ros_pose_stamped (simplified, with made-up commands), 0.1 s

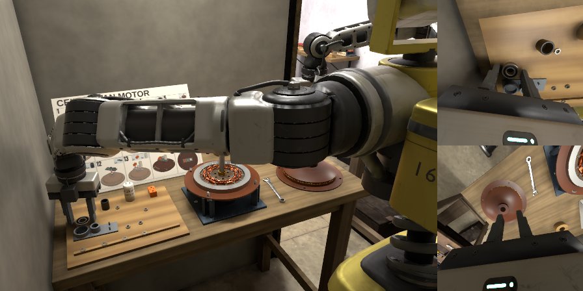R 402 -149 208, 1 0 -100, 38 93 0, 28. L 505 489 27, 0 0 -100, -40 -92 0, 45. Base. Camera -254 493 542, 80 -42 -42, -47 -88 -1
right_pose: {position: {x: 0.4017, y: -0.1495, z: 0.2083}, orientation: {x: 0.193, y: 0.981, z: 0.000, w: 0.004}}
right_gripper: {position: 0.0276}
left_pose: {position: {x: 0.5048, y: 0.4895, z: 0.0269}, orientation: {x: -0.979, y: 0.204, z: 0.002, w: 0.001}}
left_gripper: {position: 0.0448}
base: {forward: 0.0000, left: 0.0000, turn_left: 0.000}

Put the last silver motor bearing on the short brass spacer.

right_pose: {position: {x: 0.4018, y: -0.1495, z: 0.2083}, orientation: {x: 0.193, y: 0.981, z: 0.000, w: 0.004}}
left_pose: {position: {x: 0.5048, y: 0.4895, z: 0.0270}, orientation: {x: -0.979, y: 0.204, z: 0.002, w: 0.001}}
left_gripper: {position: 0.0235}
base: {forward: 0.0001, left: 0.0000, turn_left: 0.000}
